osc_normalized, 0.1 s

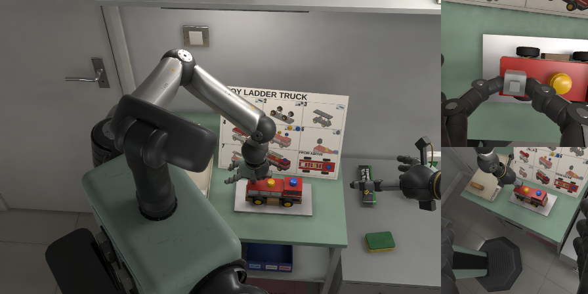R 549 -108 511, -9 78 -61, 97 -8 -24, 126, tips 0 -75 145, 23 74 147, 0 74 147, -23 74 147. L 487 285 121, 18 25 -95, 77 -64 -2, 15, tips 0 17 144, 23 -78 145, 0 -16 146, -23 -84 143. Base. Camera -109 -486 1443, 34 54 -77, 83 -56 -3

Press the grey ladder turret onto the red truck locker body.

[0.000, 0.000, 0.000, 0.000, 0.000, 0.000, -1.00, 0.000, 0.000, 0.000, 0.000, 0.000, 0.000, 0.000, 0.000, 0.000, 0.000, 0.000, 0.000, 0.003, -0.002, -0.021, 0.001, -0.002, 0.006, 0.99, 0.000, 0.000, 0.000, 0.000, 0.000, 0.000, 0.000, 0.000, 0.000, 0.000, 0.000, 0.000, 0.000, 0.000, 0.000]
